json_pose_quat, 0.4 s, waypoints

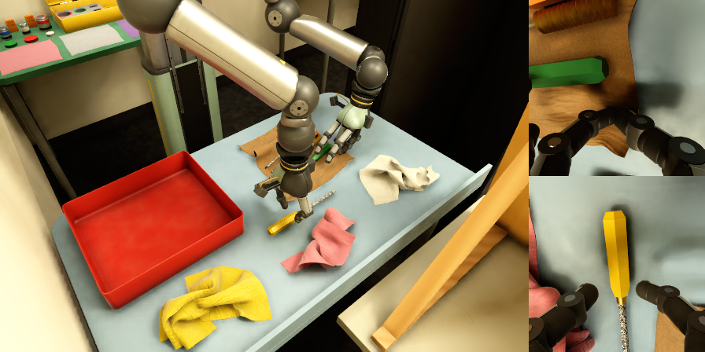R 561 -66 48, 0 0 -100, -100 -1 0, 32, tips 0 -26 145, 23 103 129, 0 24 147, -23 102 129. L 457 216 18, -1 -26 -97, 5 97 -26, 0, tips 0 6 143, 23 -78 145, 0 -5 147, -23 -78 145. Base. Camera 974 -440 714, -58 41 -70, 60 80 -2
{"right": {"position": [0.561, -0.066, 0.048], "rotation": [0.001, 0.710, -0.704, -0.001], "gripper": 0.032, "thumb": [0.000, -0.026, 0.145], "index": [0.023, 0.103, 0.129], "middle": [0.000, 0.024, 0.147], "ring": [-0.023, 0.102, 0.129]}, "left": {"position": [0.457, 0.216, 0.018], "rotation": [0.000, 0.023, 0.991, -0.130], "gripper": 0.000, "thumb": [0.000, 0.006, 0.143], "index": [0.023, -0.078, 0.145], "middle": [0.000, -0.005, 0.147], "ring": [-0.023, -0.078, 0.145]}, "base": [0.000, 0.000, 0.000]}

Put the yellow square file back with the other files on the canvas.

{"right": {"position": [0.562, -0.065, 0.042], "rotation": [0.000, 0.710, -0.704, 0.000], "gripper": 0.036, "thumb": [0.000, -0.027, 0.145], "index": [0.023, 0.103, 0.130], "middle": [0.000, 0.026, 0.147], "ring": [-0.023, 0.102, 0.130]}, "left": {"position": [0.456, 0.216, 0.016], "rotation": [-0.002, 0.023, 0.991, -0.133], "thumb": [0.000, -0.005, 0.138], "middle": [0.000, 0.018, 0.133]}}
